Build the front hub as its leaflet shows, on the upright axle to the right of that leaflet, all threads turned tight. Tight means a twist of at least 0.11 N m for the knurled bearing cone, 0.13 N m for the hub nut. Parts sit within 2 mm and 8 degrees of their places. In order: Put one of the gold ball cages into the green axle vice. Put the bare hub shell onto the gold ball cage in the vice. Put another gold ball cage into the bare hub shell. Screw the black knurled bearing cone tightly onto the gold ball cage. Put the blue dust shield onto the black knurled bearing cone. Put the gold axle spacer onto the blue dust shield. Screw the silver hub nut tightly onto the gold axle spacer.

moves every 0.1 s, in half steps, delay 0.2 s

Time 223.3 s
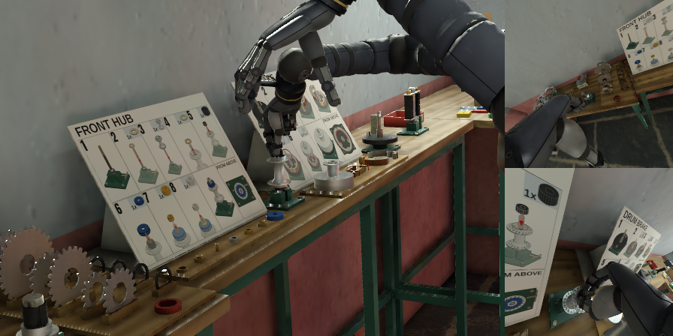C513 R508597709499600500470500596013t522534624i522562625m506561625r490543556l478541551e582551733 L512544533500600500599500488096t515512623i521394624m504394625r487393622l472396602e577542479

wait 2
Rt495520493i499489496m500492497
Rt497507498i499496499m500497499
Rt500499500i499501500m500501500
Rt500498500i499502500m500502500
Rt499497500i499503500m500503500
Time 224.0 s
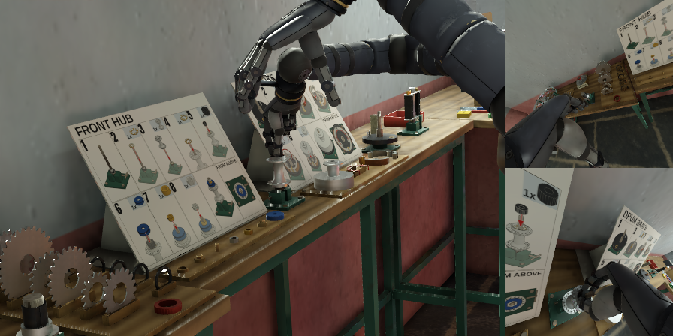C513 R508597709499600500471500596014t522533624i523562625m505562625r490543556l478541551e582551733 L512544533500600500599500488096t515512623i521394624m504394625r487393622l472396602e577542479

Rt499496500i500504500m500504500
Rt496494500i500506500m500504500r500498504l500500503
Rt494495500i501505500r500499504l500499503
Rt495497500i501502500m501502500r500498507l501498506
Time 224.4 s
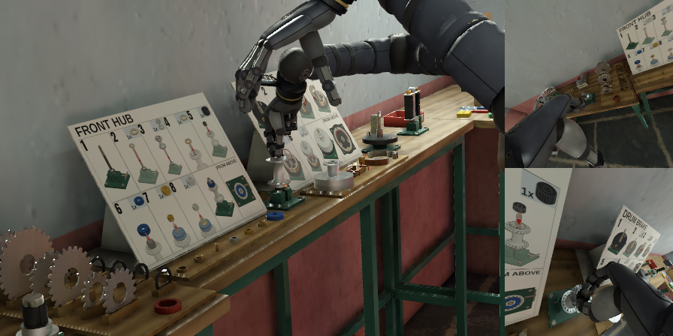C513 R509597710500600500471500596024t521528624i523567625m506566625r490542556l478541551e582551733 L512544533500600500599500488096t515512623i521394624m504394625r487393622l472396602e577542479

R500500500t497499500l500499504
Rr500500504l500500503
Rt499500500r500500502l500500502
Rr500500502
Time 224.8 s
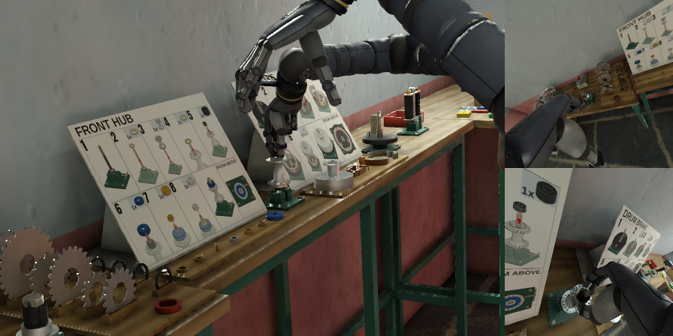C513 R509597710500600500470500596029t516525624i524569625m506568625r490541564l478540557e582551733 L512544533500600500599500488096t515512623i521394624m504394625r487393622l472396602e577542479

hold
Rr500500502l501500501
R500500500500494500500t500499500i500501500m500501500
R500500500500464500500
R500500500500432500500l500499501
R502500501500416500500
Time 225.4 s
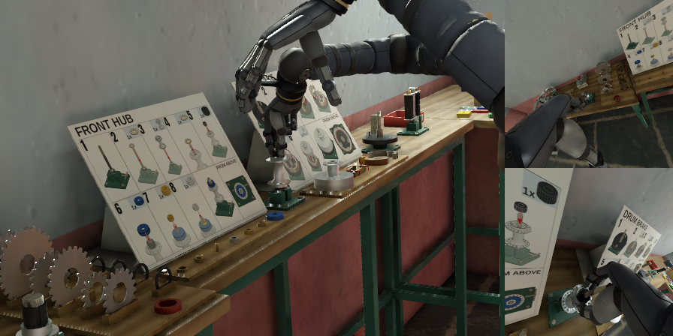C513 R509597709500600500466500594029t515525624i524569625m507569625r490541566l479540559e584551735 L512544533500600500599500488096t515512623i521394624m504394625r487393622l472396602e577542479

R502498501500412500500
R500498500500412500500
R500500500498412500500
R500500500498412500500
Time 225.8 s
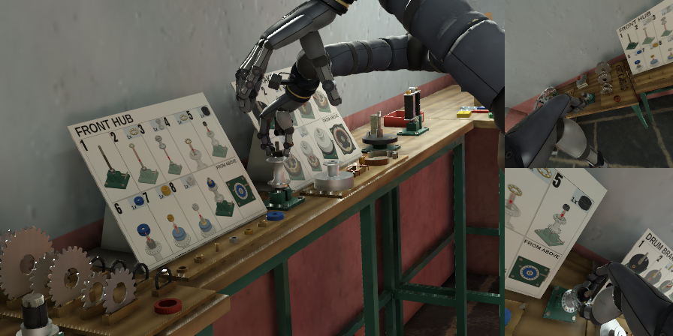C513 R509597710501600501418500558030t515524624i524570625m507569625r490541566l478539560e598551742 L512544533500600500599500488096t515512623i521394624m504394625r487393622l472396602e577542479

R500498500499418502500
R498498500499448502500
R499500502499480502500
hold
